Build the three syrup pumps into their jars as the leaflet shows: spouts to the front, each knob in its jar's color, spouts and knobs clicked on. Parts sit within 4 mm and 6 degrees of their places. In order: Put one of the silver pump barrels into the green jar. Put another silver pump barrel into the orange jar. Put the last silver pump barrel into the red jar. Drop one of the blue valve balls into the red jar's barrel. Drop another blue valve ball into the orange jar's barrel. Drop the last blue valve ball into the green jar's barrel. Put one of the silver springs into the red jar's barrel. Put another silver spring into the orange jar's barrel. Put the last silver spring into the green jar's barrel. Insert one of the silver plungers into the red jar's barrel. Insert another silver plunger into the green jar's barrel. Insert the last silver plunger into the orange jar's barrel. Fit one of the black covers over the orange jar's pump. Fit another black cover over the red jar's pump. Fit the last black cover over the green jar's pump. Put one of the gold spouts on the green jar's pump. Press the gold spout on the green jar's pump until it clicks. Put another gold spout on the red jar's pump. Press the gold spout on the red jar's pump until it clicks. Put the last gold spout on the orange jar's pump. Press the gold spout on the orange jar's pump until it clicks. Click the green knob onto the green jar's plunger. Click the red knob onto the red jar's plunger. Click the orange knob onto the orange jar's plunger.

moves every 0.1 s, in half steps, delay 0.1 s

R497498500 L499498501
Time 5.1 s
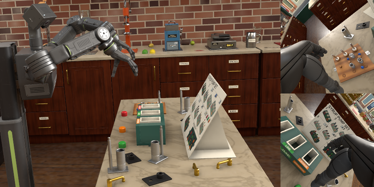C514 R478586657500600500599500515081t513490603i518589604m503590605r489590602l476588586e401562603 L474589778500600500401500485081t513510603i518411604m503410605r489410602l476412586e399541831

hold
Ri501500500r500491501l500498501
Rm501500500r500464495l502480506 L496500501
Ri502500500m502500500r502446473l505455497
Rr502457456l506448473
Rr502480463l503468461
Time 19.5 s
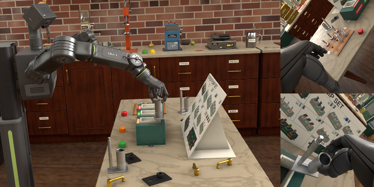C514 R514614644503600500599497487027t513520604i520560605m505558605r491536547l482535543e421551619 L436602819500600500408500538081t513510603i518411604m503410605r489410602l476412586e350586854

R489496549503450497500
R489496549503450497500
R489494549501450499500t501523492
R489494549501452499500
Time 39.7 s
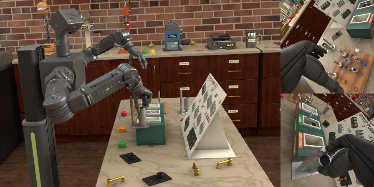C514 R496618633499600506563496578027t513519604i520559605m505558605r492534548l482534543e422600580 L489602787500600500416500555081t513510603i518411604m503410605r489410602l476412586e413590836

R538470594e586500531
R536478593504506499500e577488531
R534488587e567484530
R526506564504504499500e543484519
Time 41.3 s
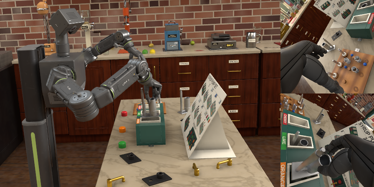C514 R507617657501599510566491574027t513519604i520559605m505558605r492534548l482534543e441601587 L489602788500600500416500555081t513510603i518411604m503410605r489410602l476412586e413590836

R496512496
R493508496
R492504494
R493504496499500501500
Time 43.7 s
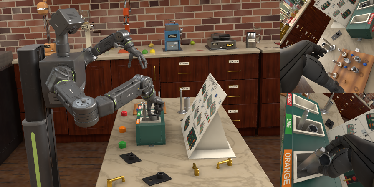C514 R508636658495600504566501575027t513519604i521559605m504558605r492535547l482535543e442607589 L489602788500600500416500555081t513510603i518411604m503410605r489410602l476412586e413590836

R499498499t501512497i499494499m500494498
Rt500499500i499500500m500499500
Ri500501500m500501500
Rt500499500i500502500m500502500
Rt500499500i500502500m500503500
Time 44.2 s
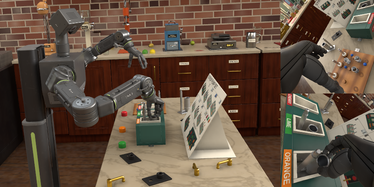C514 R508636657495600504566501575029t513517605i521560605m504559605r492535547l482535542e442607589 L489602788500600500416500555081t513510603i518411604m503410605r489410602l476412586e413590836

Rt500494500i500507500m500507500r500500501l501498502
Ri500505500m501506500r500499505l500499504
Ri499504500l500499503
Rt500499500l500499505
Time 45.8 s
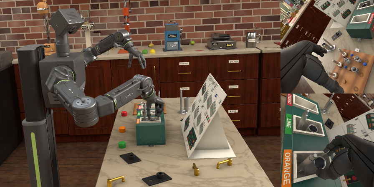C514 R508636657495600504566501575041t513512605i520566606m505566605r492534555l482532550e442607589 L489602788500600500416500555081t513510603i519411604m504410605r490443598l478432592e413590836

Ll502513468
Ll500500485
Lr500499497l501500497
R493492493 L507502496500502500500t500495501i500508501m500506500r500500498l500499497
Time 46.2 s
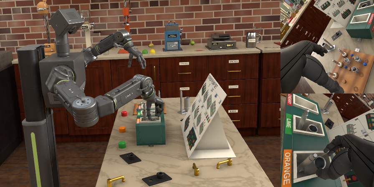C514 R508636657495600504566501575042t513512605i520566606m505566605r492534555l482532550e442607589 L489602788500600500416500555081t513511603i520411604m505410605r491466557l482468553e413590836

R483480480500504500500 L524508488500504500500t500489501i500514501m500511500
R471462461499510499500 L553516477500508500500t500489501i500514501m500512500
R457442438497516497500 L580526465500512500500t500487500i500511500m500512500
R448426423499520496500 L603532457500514500500t500489500i500504500m500511500
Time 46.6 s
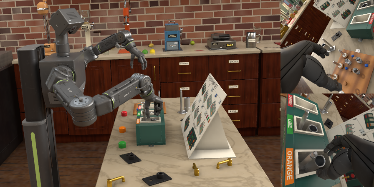C514 R507634655495600504568501574041t513512605i520566606m505566605r492534555l482532550e439605587 L493603786500600500417500556067t513501605i520424606m505420605r491466555l482467550e415587836

R441418413497522497500 L615538450501516499500t500495500i500504500m500505500
R438414410497524497500 L621540447500516497500i500499500e608428457
R437412408497524497500 L623540446500516497500t500489499i500506499m500504499r500500499l500500499e613440447
R438412410497524497500 L624540447500516497500t500498500i500502500m500502500r501500500l501500500e617456437
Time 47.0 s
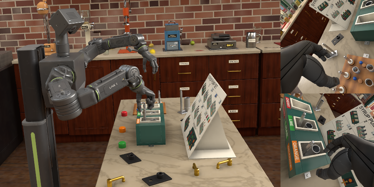C514 R498621642498600503576500565041t513512605i520566606m505566605r492534555l482532550e425595580 L511609779499600500423499563051t513493605i520429606m505429605r491466555l482467550e431574832

R439416414496524499500 L625540449500518497500t500490499i500505499m500506499e620476429
R446426424497520500500 L625542449499518496500t500503500i500499500m500500501r500500501e619492422
R457442441497516500500 L625542449499518496500m500499500
R471460461 L623540449500516497500
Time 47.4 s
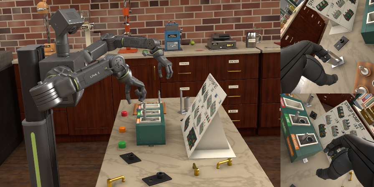C514 R488607627500600501584500554041t513512605i520566606m505566605r492534555l482532550e408585577 L531616770499600500430499571039t513485604i520433605m505434605r492466555l483467550e450568820

R483478480 L618538450500516497500m500499500
R492490491500502500500 L603534454500514497500
L581528463499510496500
R497498500 L553518477500506497500
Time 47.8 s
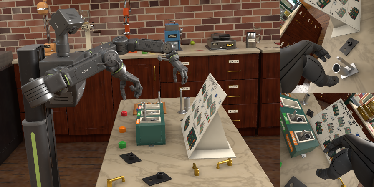C514 R485603622500600500586500551041t513512605i520566606m505566605r492534555l482532550e402583578 L551622762499600500437499577045t513489604i520432605m505431605r492466556l483467550e468573804

L526508489
L509502497500502497500
hold
hold
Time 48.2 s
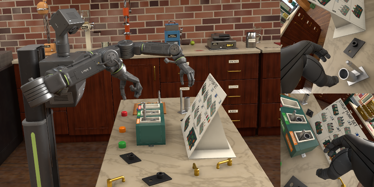C514 R485602622500600500586500550041t513512605i520566606m505566605r492534555l482532550e402582578 L558625759499600500439499579046t513490604i520432605m505431605r492466556l483467550e474577796

hold
L499516501500498500500
L499534504
L500554506e503522497
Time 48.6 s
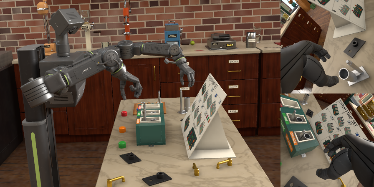C514 R485602622500600501586500550041t513512605i520566606m505566605r492534555l482532550e402582578 L558626759500600500439500579046t513490604i520432605m505431605r492466556l483467550e474577796

L500566506499498499500e504528499
L499572504
L499570501
L499562501
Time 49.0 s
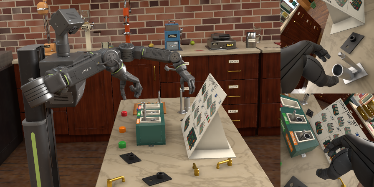C514 R485603622500600500586500550041t513512605i520566606m505566605r492534555l482532550e402582578 L559637759500600500438500579046t513490604i520432605m505431605r492466556l483467550e475582797

L499550501
L497530500
hold
hold
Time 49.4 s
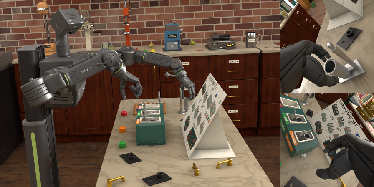C514 R485602622500600501586500550041t513512605i520566606m505566605r492534555l482532550e402583578 L559645759500600500438500579046t513490604i520432605m505431605r492466556l483467550e475587796

L496500501
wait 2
Lt500494500i500505500m500505500
hold
L499498501i500505500m500505500
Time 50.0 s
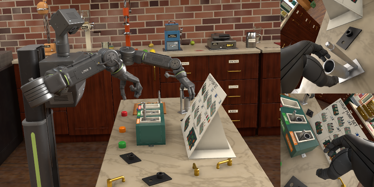C514 R485602622500600500586500550041t513512605i520566606m505566605r492534555l482532550e402583578 L559645759501600500438500579044t513489604i520432605m505432605r492466556l483467550e475587796

Lt500496500i500505500m500505500
Lt500497500i500505500m500505500
Lt500497500i500504500m500505500
Lt500496500i500499500m500505500
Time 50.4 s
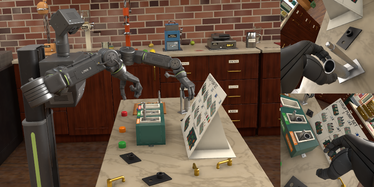C514 R485602622500600501586500550041t513512605i520566606m505566605r492534555l482532550e402583578 L559645759500600500438500579031t513483604i520439605m505439605r492466556l483467550e475587796

Li500502499m500502499
Lt501487497i499507499m500505498r500500498l500500498
Lt501484496i499509498m500507497
Lr500500497
Lt501484496i499510498m500509497l501500498
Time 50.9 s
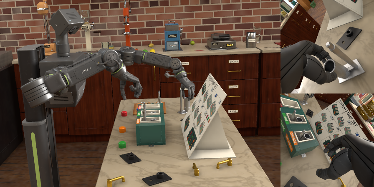C514 R485602622500600501586500550041t513512605i520566606m505566605r492534555l482532550e402583578 L559645759500600500438500579028t513480604i520440605m505441605r492466554l482467549e475587796

Lr500500498
Lt501483496m500509497r500500498l500500498
Lt501483495i499510498m500509497r500500498l500500498
Lt501482495r500500498l500500498
Lm500510497r500500498
Lt501481495i499511498r500500498l500499498
L496498501r500499498
Lt502480494i498511497
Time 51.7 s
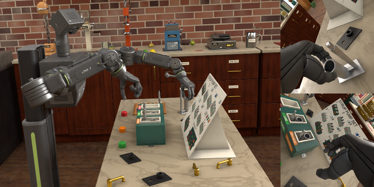C514 R485602622500600501586500550041t513512605i520566606m505566605r492534555l482532550e402583578 L559645759500600500438500579027t513480604i520440605m506441605r492467549l482467545e475587796

Li498511497l500499499
Lt502479494m499511496r500499499
hold
Lt502478493i498512497
Lr499499499
L497494503t503477493m500511496
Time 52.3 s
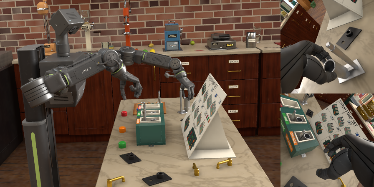C514 R485602622500600501586500550041t513512605i520566606m505566605r492534555l482532550e402583578 L559645759500600500438500579027t513480604i520441605m505441605r492465547l482465543e475587796

L497478503
L497456500
L490428493500502500500e493460504
L480408485499504501500e489450508
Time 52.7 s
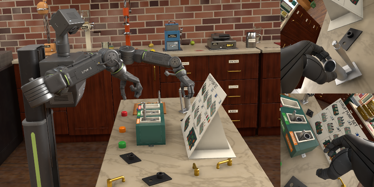C514 R485603622500600500586500550041t513512605i520566606m505566605r492534555l482532550e402583578 L559641759500600500438500579027t513481604i520440605m505442605r491464547l482465543e475586797

L465406472499510501500e484444512
L453412460497514500500
L442426448497518500500
L433436442496520499500
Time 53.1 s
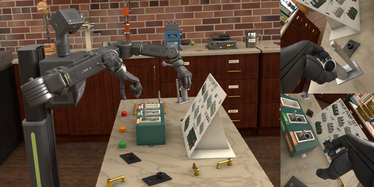C514 R485602622500600501586500550041t513512605i520566606m505566605r492534555l482532550e402582578 L553627754501600499443501582027t514481604i520440605m505442605r491464547l482465543e472577799

L428448436496522499500
L425456434494524500500
L425464434496524501500t501477492e487480510
L426470435496524501500e489480505
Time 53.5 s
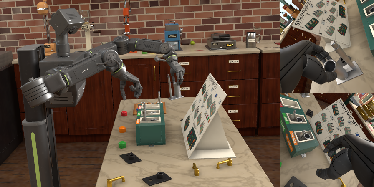C514 R485602622500600501586500550041t513512605i520566606m505566605r492534555l482532550e402582578 L540618743501600497455503589027t513481604i520440605m505442605r491464547l482465543e468571804

L429476438496522501500e491482503
L430480439496522501500e493484501
L429480438496522501500
L426482435494524500500
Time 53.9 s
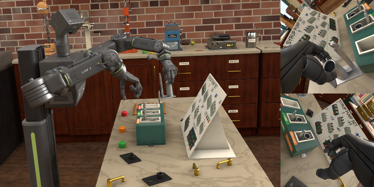C514 R485602622500600501586500550041t513512605i520566606m505566605r492534555l482532550e402583578 L530615733501600495465505593027t513480604i520440605m505442605r491464547l482465543e466568805

L425482434494524500500
L423484432494524500500
L425490434496524501500
L428496436496522501500
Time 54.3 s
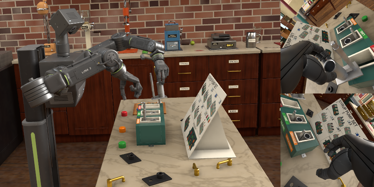C514 R485602622500600501586500550041t513512605i520566606m505566605r492534555l482532550e402583578 L517612721500600493479507598027t513480604i520440605m505442605r491464547l482465543e466566804

L443510449496518501500e510498485
L460520467497512503500
L476518484499508501500
hold
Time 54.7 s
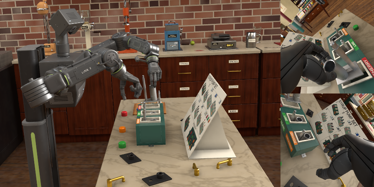C514 R485603622500600501586500550041t513512605i520566606m505566605r492534555l482532550e402583578 L509615714499600491487508599027t513480604i520440605m505442605r491464547l482465543e468566802

L494502500
hold
hold
L499500501499500501500
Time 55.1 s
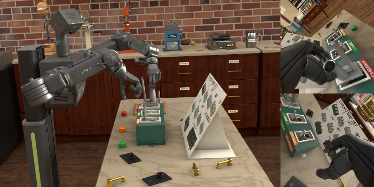C514 R485603622500600501586500550041t513512605i520566606m505566605r492534555l482532550e402583578 L509615714499600491488508599027t513480604i520440605m505442605r491464547l482465543e468566802

L500504503496500501500
L501508504494500503500
L501512507
L500512506
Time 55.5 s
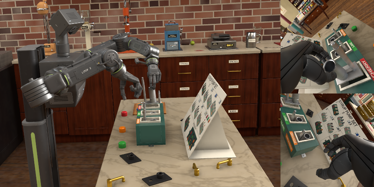C514 R485603622500600501586500550041t513512605i520566606m505566605r492534555l482532550e402583578 L509617714497599489488510599027t513480604i520440605m505442605r491464547l482465543e468568803

L499512504
L494508506
L491506508
L491506508
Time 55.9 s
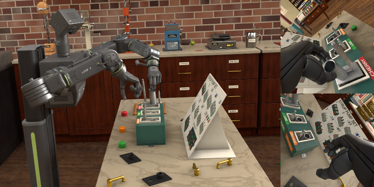C514 R485603622500600501586500550041t513512605i520566606m505566605r492534555l482532550e402583578 L509619714497599489488511599027t513480604i520440605m505442605r491464547l482465543e468569803

L496506504503502503500
L500508500504502504500
L503510494506500506500
L501508496504500504500
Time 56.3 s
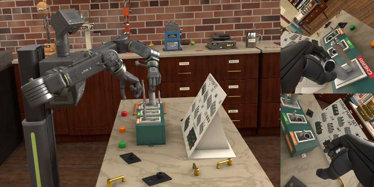C514 R485602622500600500586500550041t513512605i520566606m505566605r492534555l482532550e402583578 L509620715496599490489509599027t513480604i520440605m505442605r491464547l482465543e468570803

L500504497
hold
hold
hold
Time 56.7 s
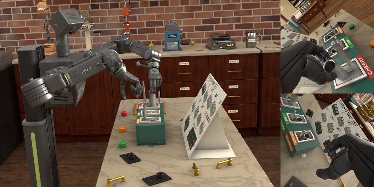C514 R485603622500600501586500550041t513512605i520566606m505566605r492534555l482532550e402583578 L509621714494600492489507599027t513480604i520440605m505442605r491464547l482465543e469570801

L500508500504500501500
L503518497507500504500
L504530496510500507500
L504536496510500507500e517504475
